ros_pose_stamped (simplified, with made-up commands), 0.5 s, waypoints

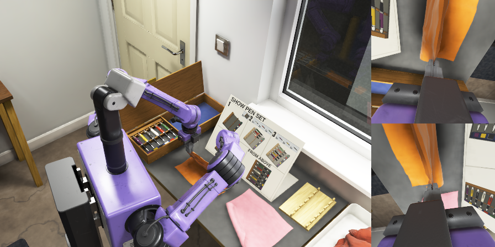R 498 54 82, 1 0 -100, 98 22 1, 2. L 440 260 81, 1 0 -100, -97 -23 -1, 3. Base. Camera -117 -810 1309, 34 67 -66, 89 -45 0
right_pose: {position: {x: 0.4982, y: 0.0544, z: 0.0820}, orientation: {x: 0.624, y: 0.781, z: 0.003, w: 0.001}}
right_gripper: {position: 0.0021}
left_pose: {position: {x: 0.4400, y: 0.2602, z: 0.0814}, orientation: {x: -0.784, y: 0.621, z: -0.002, w: 0.003}}
left_gripper: {position: 0.0026}
base: {forward: 0.0000, left: 0.0000, turn_left: 0.000}

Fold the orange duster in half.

right_pose: {position: {x: 0.4585, y: 0.0432, z: 0.0352}, orientation: {x: 0.624, y: 0.781, z: 0.001, w: 0.000}}
right_gripper: {position: 0.0000}
left_pose: {position: {x: 0.3978, y: 0.2491, z: 0.0345}, orientation: {x: -0.784, y: 0.621, z: -0.001, w: 0.001}}
left_gripper: {position: 0.0050}
